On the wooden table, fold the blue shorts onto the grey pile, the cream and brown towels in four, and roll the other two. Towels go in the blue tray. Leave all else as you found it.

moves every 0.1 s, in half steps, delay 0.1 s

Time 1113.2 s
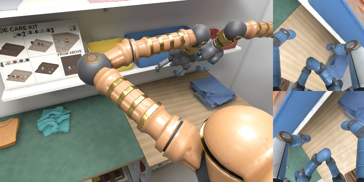C539 R586627464477583550528555421050t500458679i590500679m500527678r522500637e705575441 L552627452486583553472445579050t500542679i590500679m500473679r522500637e470576367

R506578483482500493500e493540510 L506578483482500493500e498550513
R503578486483500494500e493544510 L503578486483500494500e496550510
R496578496487500496500 L489578494487500496500e492552500
R490576507492500497500 L476578501492500497500e486552491
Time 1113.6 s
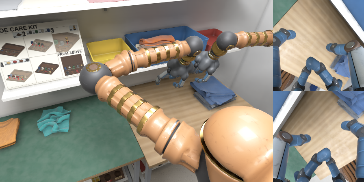C539 R587646461481590538531543415050t500458679i590500679m500527678r522500637e704584443 L553645449490590542469457585050t500542679i590500679m500473679r522500637e469587369

R486574511494500500500 L469576505494500497500e483550486
R484574510496500499500 L469574505496500499500e487544487
R484574510496500499500 L472574505496500499500
R487574510496500499500 L472574505496500499500
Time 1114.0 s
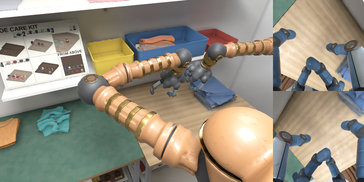C539 R583663464483593534531538413050t500458679i590500679m500527678r522500637e700594446 L546663450492592537469462587050t500542679i590500679m500473679r522500637e466597366

R487574513496500499500 L472574505496500499500
R487568510496500499500e480538505 L473570504496500499500
R493540504e489522503 L483540503
Re493508501 L496510499
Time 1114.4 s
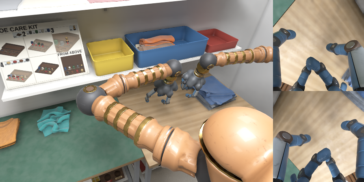C539 R581679467484594530532534411050t500458679i590500679m500527678r522500637e696604447 L540679452493594534468466588050t500542679i590500679m500473679r522500637e464607363

R501498496
L503496497500500500500
L501496499
hold
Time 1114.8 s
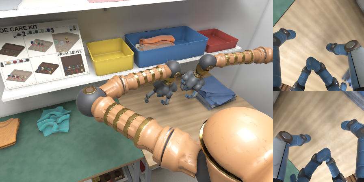C539 R580680466484594531532534412050t500458679i590500679m500527678r522500637e696605447 L540679452493594534468466588050t500542679i590500679m500473679r522500637e463608363

hold
hold
L501498499
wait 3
B500501500
B499505500
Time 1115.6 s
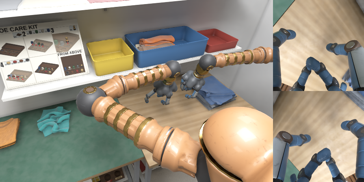C539 R580680467484594531532534412050t500458679i590500679m500527678r522500637e696605447 L540679452493594534468466588050t500542679i590500679m500473679r522500637e463608363

B498512500
B498518500
B497523500
B495529500
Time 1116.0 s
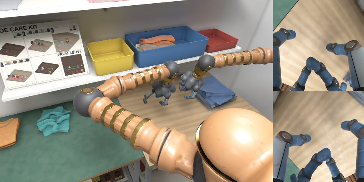C539 R577680465483594530532534412050t500458679i590500679m500527678r522500637e692605445 L537679450493594534468466588050t500542679i590500679m500473679r522500637e459608361

B494534500
B494539500
B494544501
B493549501
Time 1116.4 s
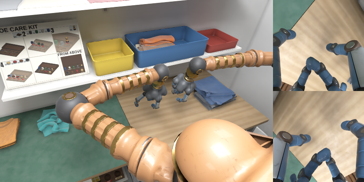C539 R563680457484594531532534412050t500458679i590500679m500527678r522500637e678605438 L523679442493594534468466588050t500542679i590500679m500473679r522500637e446608354

B492552500
B491556500
B491560501
B491563501
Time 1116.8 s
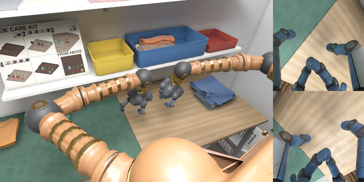C539 R542680446484594530532534412050t500458679i590500679m500527678r522500637e657605427 L502680431493594534468466588050t500542679i590500679m500473679r522500637e425608342

B490564500
L499500499 B490566500
B490568501
B489569501
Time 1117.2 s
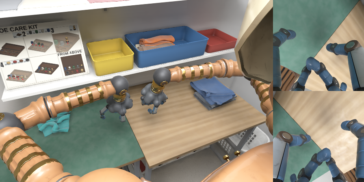C539 R516680432484594530532534412050t500458679i590500679m500527678r522500637e632605413 L476680417493594534468466588050t500542679i590500679m500473679r522500637e400608328

B489569500
B489569500
B490569500
B490568501
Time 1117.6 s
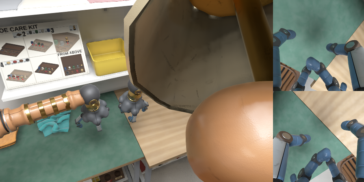C539 R488680416484594531532534412050t500458679i590500679m500527678r522500637e604605398 L448680402493594534468466588050t500542679i590500679m500473679r522500637e372608313

B490566501
B490563500
B491560500
B491558501
